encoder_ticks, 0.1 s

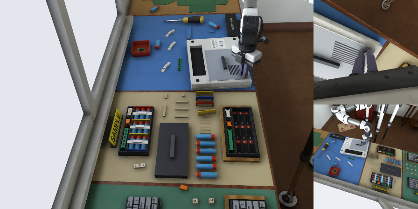R joints 9 86 -96 134 -97 88 41, 424 293 813, 0 0 -100, -99 11 0, 8. Torso joints 600. Base. Camera -135 1232 1679, 56 -46 -69, -69 -72 -8
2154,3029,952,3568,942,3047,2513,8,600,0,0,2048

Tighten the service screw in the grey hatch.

2155,3011,957,3569,932,3065,2888,0,600,0,0,2048
